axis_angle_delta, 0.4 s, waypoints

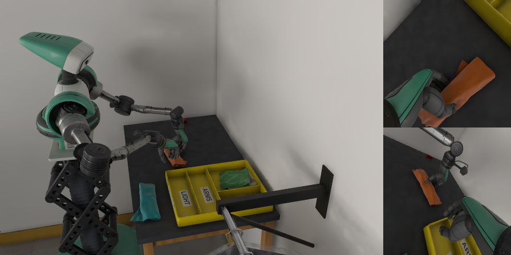R 411 -156 131, 6 8 -100, 71 70 10, 26, tips 15 26 124, 21 68 125, 4 67 125, -13 68 122, -28 69 109. L 475 64 34, -58 -2 -82, -81 -3 58, 45, tips 16 -14 124, 21 -74 126, 4 -73 126, -13 -73 123, -29 -72 112. Base. Camera 246 -1619 1069, 17 87 -47, 98 -20 -3

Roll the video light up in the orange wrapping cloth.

right position: 0.0 0.0 0.0; gripper: 2.6; thumb: -0.1 -0.1 0.0; index: 0.0 0.0 0.0; middle: 0.0 0.1 0.1; ring: 0.0 0.0 0.0; little: 0.0 0.0 0.0
left position: 0.4 0.0 0.9; rotation: 0.06 -0.99 0.16 3.2; gripper: 6.7; thumb: -0.1 0.7 0.0; index: 0.0 -1.5 -0.1; middle: 0.0 -1.5 -0.1; ring: 0.0 -1.5 -0.1; little: 0.2 -1.7 -0.2
base: 0.0 0.0 0.0
